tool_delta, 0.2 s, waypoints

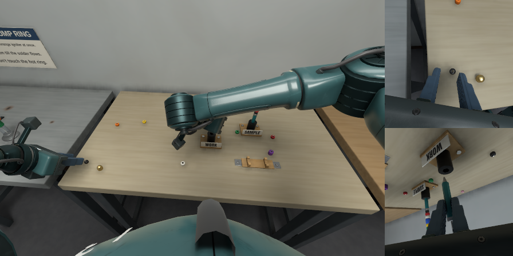R 67 356 387, 42 66 62, -83 0 56, 11. L -358 431 294, 21 81 55, 93 0 -36, 30. Base. Head 5 45. Camera 473, 0 71 70, 100 0 0

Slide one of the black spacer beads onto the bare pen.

R503501503500500500496 L500500500 B500500500
